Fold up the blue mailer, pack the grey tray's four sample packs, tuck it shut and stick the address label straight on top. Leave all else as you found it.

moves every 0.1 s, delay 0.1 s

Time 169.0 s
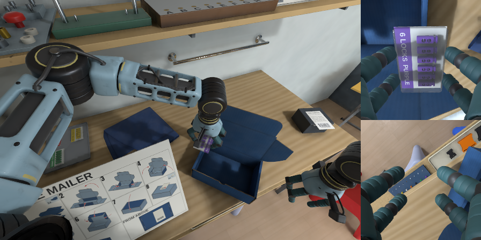C549 R596628291500600500403500523034t519475631i519525631m481526631r481475631e632550228 L530621333506599515410499544050t519533631i519467631m481468631r481533631e455548320

L558541469498500500500e563530485
L559538469497500500500e564530478
L549541475498500500500e553530475
L534545483e541532475
L518546492
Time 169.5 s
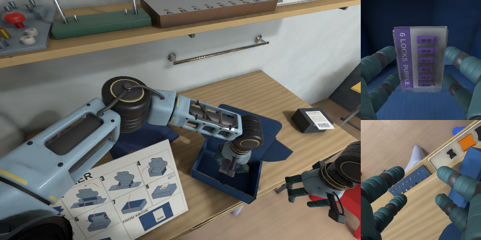C549 R595629291500600500403500523034t519475631i519525631m481526631r481475631e631550228 L555643320504599511410499543050t519533631i519467631m481468631r481533631e480561311

L506543496500501498500
L500535499
L497527500
L498519500
L498513500
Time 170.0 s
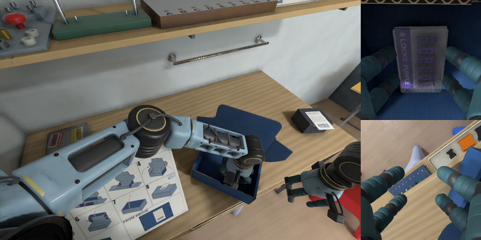C549 R595629291500600500403500523034t519475631i519525631m481526631r481475631e632550228 L557657320505599510410500544050t519533631i519467631m481468631r481533631e485571306

hold
hold
hold
hold
hold
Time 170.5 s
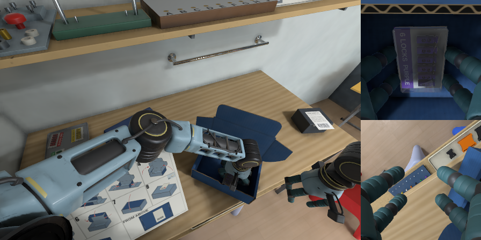C549 R595629291500600500403500523034t519475631i519525631m481526631r481475631e632550228 L557660320505599511410500544052t519534631i519466631m481466631r481534631e485573305

Lt500495499i500509499m500509499r500491499
Lt500501500i500501500m500500499r500499500
Lt500502500i500498500m500498500r500502500
Lt500504500i500496500m500496500r500504500
Li500496500m500496500r500504500
Lm500497500
Lt500502500r500501500
Lt500501500
L499499499
L499498499
L499494499
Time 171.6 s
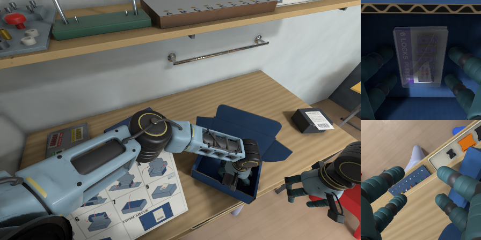C549 R595629291500600500403500523034t519475631i519525631m481526631r481475631e632550228 L557660320505599511410500544060t519538631i519462631m481463631r481538631e485572305

L499487499
L497472500
L493452501e489470517
L482442506501500500500
L467444512502500499500
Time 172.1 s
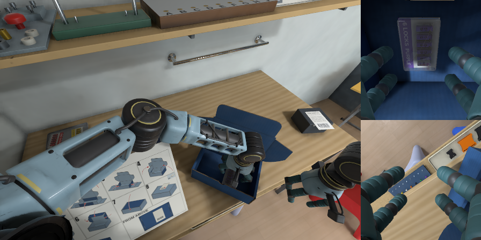C549 R595629291499600500403499523034t519475631i519525631m481526631r481475631e631550228 L555646320506599512410500544060t519538631i519462631m481462631r481538631e480563311

L452452520502500499500
L440459527503500499500e439467523
L438457529502500499500
L443450526
L452440522
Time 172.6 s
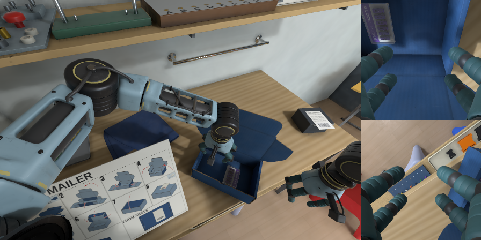C549 R596628291499600500403499523034t519475631i519525631m481526631r481475631e632550228 L532624331509598516410501544060t519538631i519462631m481462631r481538631e454547320

L459432518500500501500e457466497
L464427517e461465493
L465424515
L464431514
L460443514
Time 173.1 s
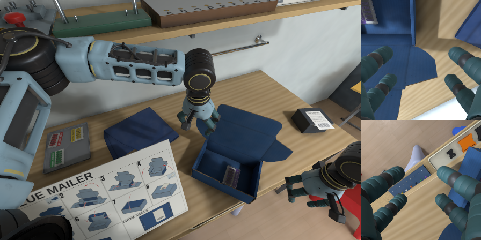C549 R596629291499600500403499523034t519475631i519525631m481526631r481475631e632550228 L515593339509598516410501544060t519538631i519462631m481462631r481538631e435534317

L453464512501500499500
L444486509504499497500e445502481
L434507505508499493500e428514470
L425521501512499489500e418526455
L423530497513499487500e418535441
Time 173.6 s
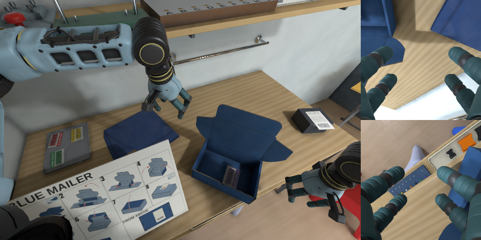C549 R596629291499600500403499523034t519475631i519525631m481526631r481475631e632550228 L490588343516595525410504544060t519538631i519462631m481462631r481538631e408536305

L426536496510499490500
L434543498505498495500
L443552501498497501500
L451560504493495506500
L455566505489494510500
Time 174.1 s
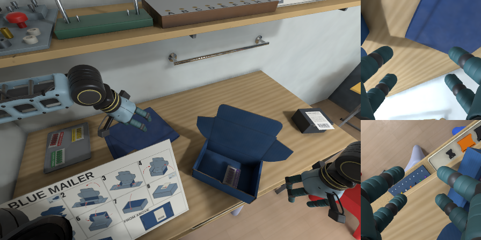C549 R596629292500600500403500523034t519475631i519525631m481526631r481475631e633550229 L463608343522592531409508541060t519538631i519462631m481462631r481538631e388550283

L456567505488493512500
L455565505487492512500
L452555505488491510500
L446542505490490507500
L439530507493489505500
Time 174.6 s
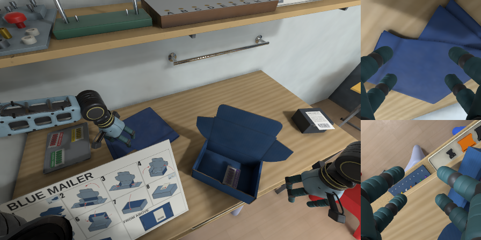C549 R596629291500600500403500523034t519475631i519525631m481526631r481475631e632550228 L441635345506599514404501529060t519538631i519462631m481462631r481538631e389553285

L432521510495486503500
L426516512496483502500
L421513512496481501500
L419511509496479501500
L419509504496477501500
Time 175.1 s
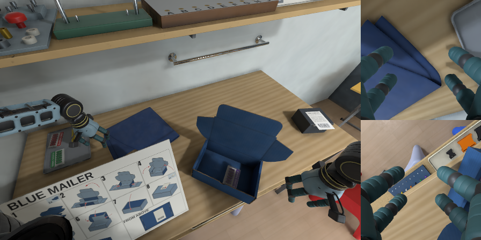C549 R596629292500600500403500523034t519475631i519525631m481526631r481475631e632550228 L408644350501600507400501504060t519538631i519462631m481462631r481538631e386555280

L421508496497477501500
L425507486497477500500
L428506476497477500500
L430505469497476500500
L443504471498480500500
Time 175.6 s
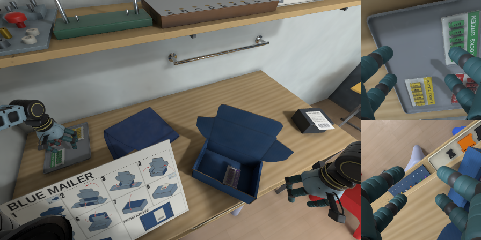C549 R596629291500600500403500523034t519475631i519525631m481526631r481475631e633550228 L374647343501600501405501469060t519538631i519462631m481462631r481538631e385555276

L467502482
L488500492
L499499498499499501500
hold
hold
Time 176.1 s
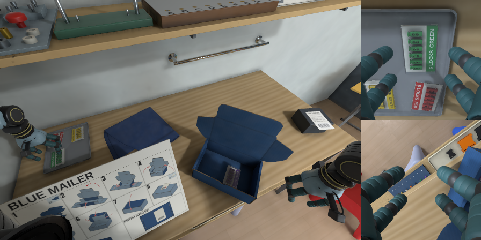C549 R596629292500600500403500523034t519475631i519525631m481526631r481475631e632550228 L366648338500600500409500459060t519538631i519462631m481462631r481538631e384555274

hold
hold
hold
L502499499
hold
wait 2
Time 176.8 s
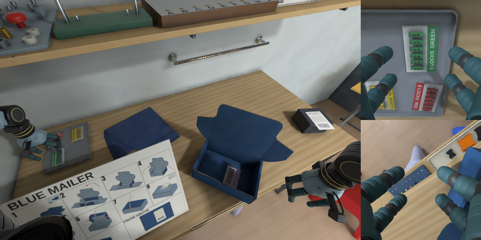C549 R596629292500600500403500523034t519475631i519525631m481526631r481475631e633550228 L366648338500600500409500459060t519538631i519462631m481462631r481538631e384555274

L498513502501499500500
L497526505501497500500
L497531505
L499526503
L500519500
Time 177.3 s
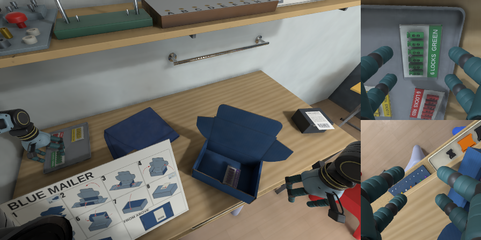C549 R596629292500600500403500523034t519475631i519525631m481526631r481475631e633550228 L365656340501600500410500457060t519538631i519462631m481462631r481538631e387559281

L500513498
L501507498
hold
hold
hold
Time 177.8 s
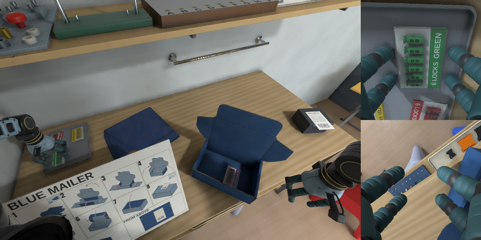C549 R596629292500600500403500523034t519475631i519525631m481526631r481475631e632550228 L365661340500600500410500457060t519538631i519462631m481462631r481538631e388560283

Lt500494500i500506500m500505500r500494500
L500500499t500490500i500510500r500490500
Lt500495500m500505500
Lt500500501i500501500m500501500r500495500
L500500499t500497499i500506499m500507499r500495499
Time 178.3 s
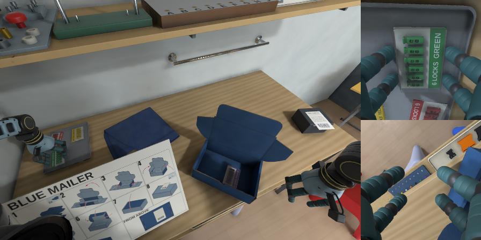C549 R596629292500600500403500523034t519475631i519525631m481526631r481475631e632550228 L365661340500600500410500457052t519533631i519465631m481466631r481534631e388560282

Lt500492499i500513498m500513498r500489498
Lt500488497i500519496m500519496r500483496
Lm500518497
Lt500489498m500517497
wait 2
L501488498
L502476498
L510466499500503500500
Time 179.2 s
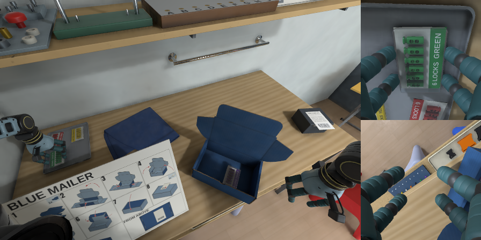C549 R596629291500600500403500523034t519475631i519525631m481526631r481475631e633550228 L366656339500600500410500457050t519532630i519466631m481467631r481533631e387558280

L522464503501507500500
L541471514502513501500
L558481524503519501500
L570487526503523501500
L573489521503523500500
